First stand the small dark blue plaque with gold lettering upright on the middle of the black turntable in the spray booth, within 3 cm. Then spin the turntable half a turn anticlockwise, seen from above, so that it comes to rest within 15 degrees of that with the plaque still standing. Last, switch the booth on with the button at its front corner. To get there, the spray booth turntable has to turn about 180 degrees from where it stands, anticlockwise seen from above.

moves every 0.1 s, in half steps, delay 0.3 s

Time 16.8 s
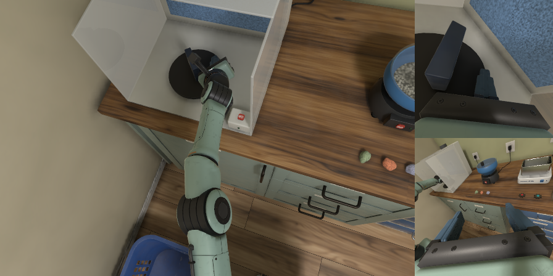C569 R631649211476540589597516519094e583589138 L481700390495553584589464528000e479654267

L500490425499538520500
L508494414498542522500
L519494406498544522500
L529490399498544522500
L537484397501542520500
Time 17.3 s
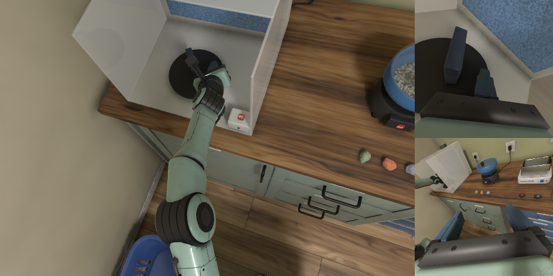C569 R631649211476540589597516519094e583589138 L481697379505555584596474511000e470636260

L546476394501540518500
L554472395503538517500
L557470398502536514500
L560476408502532512500
L556482420502528511500
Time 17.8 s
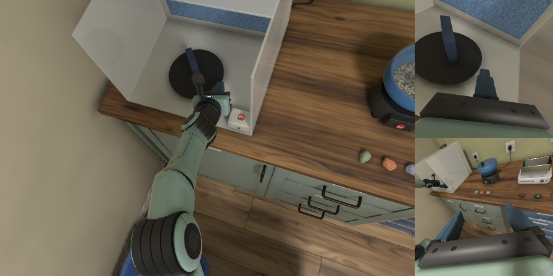C569 R631649211476540589597516519094e583589138 L488694358522557579598490481000e470617249

L547496439503520509500
L531508457501514506500
L518518477
L508526491500504502500
L504528499
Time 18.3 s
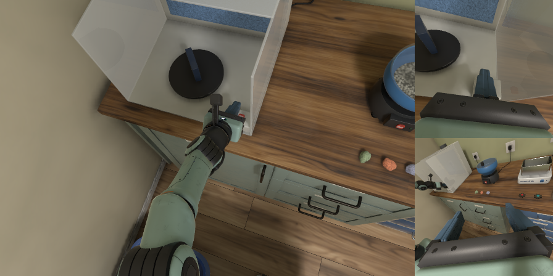C569 R631649211476540589597516519094e583589138 L499690341533557575592498461000e471607240

L500528500
L498524498
hold
hold
hold
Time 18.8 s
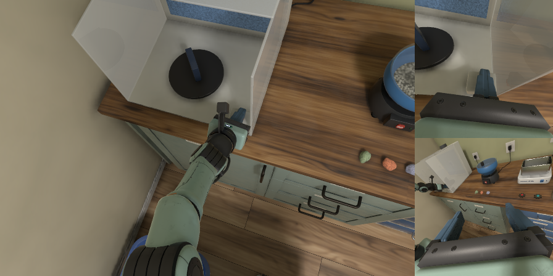C569 R631649211476540589597516519094e583588138 L500693339534557575591500458000e473608242

L493504491
L487484480
L476466460496502501500
L467448444
L459444426500504500500
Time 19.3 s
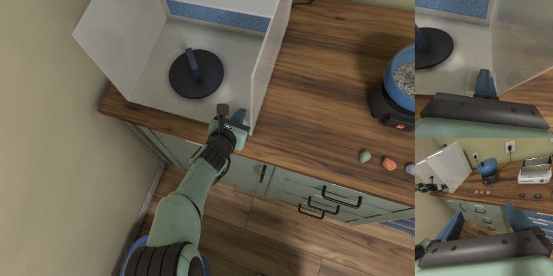C569 R631649211476540589597516519094e583589138 L500693338535557575591500458000e472607240

L455452418500504500500
L455460416500506500500
L454468420498506500540
L461474431498504500540
L470482446498504500540
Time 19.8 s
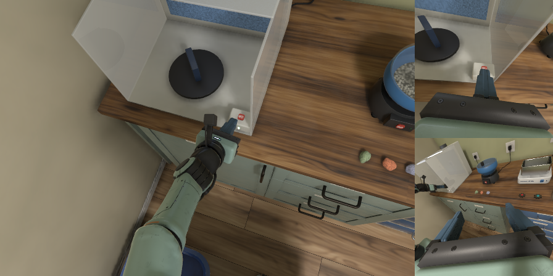C569 R631649211476540589597516519094e583589138 L492683325536557574590500457000e467598225

L483490467500502500534
hold
hold
hold
hold
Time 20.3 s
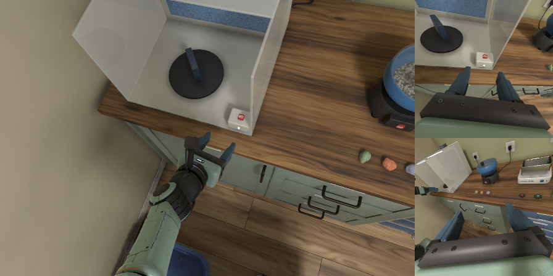C569 R631649211476540589597516519094e583589138 L486678312538558572589499454070e466593214

hold
hold
hold
hold
hold
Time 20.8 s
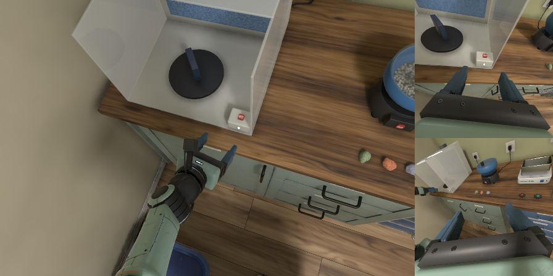C569 R631649211476540589597516519094e583589138 L486678312538558572589499454070e466594214

hold
hold
hold
hold
hold
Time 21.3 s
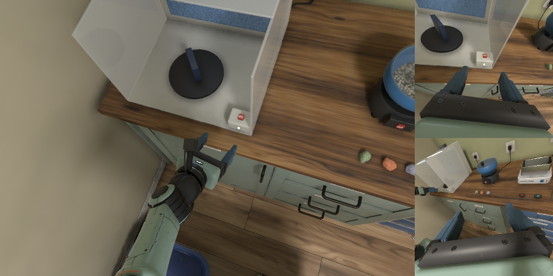C569 R631649211476540589597516519094e583589138 L486678312538558572589499454070e466594215

hold
hold
hold
hold
hold
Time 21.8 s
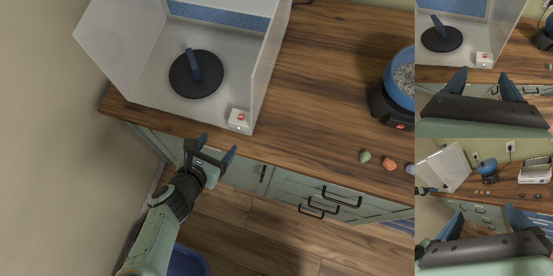C569 R631649211476540589597516519094e583589138 L486678312538558572589499454070e466594215

hold
hold
hold
hold
hold
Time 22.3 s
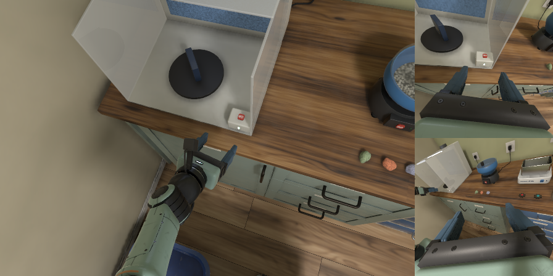C569 R631649211476540589597516519094e583589138 L486678312538558572589499454070e466594215

done
